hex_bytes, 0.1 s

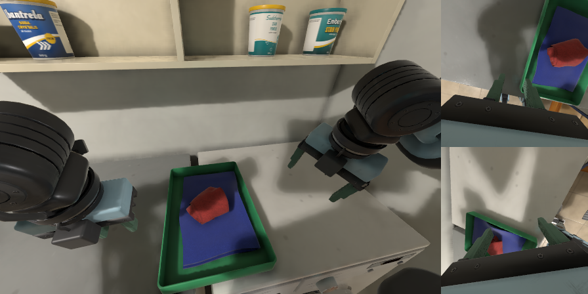R 210 256 260, -4 95 30, 64 25 -72, 95. L -188 281 160, -5 97 26, 97 -1 23, 40. Base. Head -18 33. Camera 1304, 0 55 84, 100 0 0

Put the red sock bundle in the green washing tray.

8278297E481680F7FF223800800800800800800A33800800800800800
